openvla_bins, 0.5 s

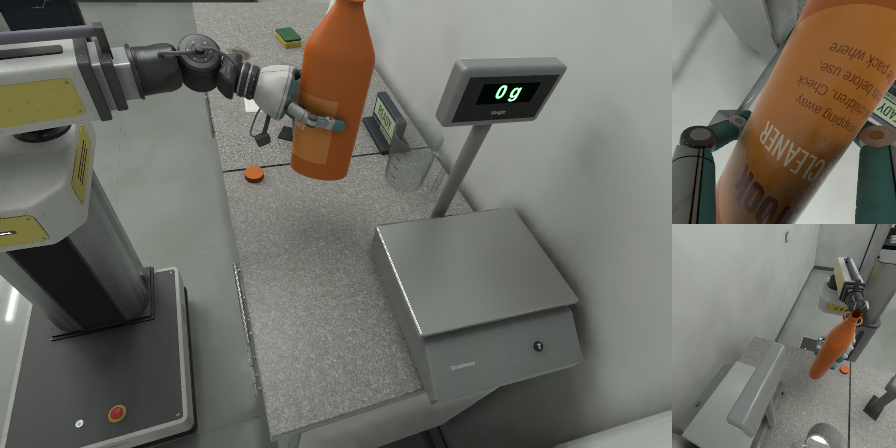R -1 -209 699, 93 25 27, -2 -70 72, 82, tips 0 -46 149, 45 27 146, -40 26 146. Camera 660, 12 -63 -77

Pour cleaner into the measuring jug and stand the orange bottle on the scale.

139 153 139 67 103 147 121 128 128 128 128 128 128 128 128 128
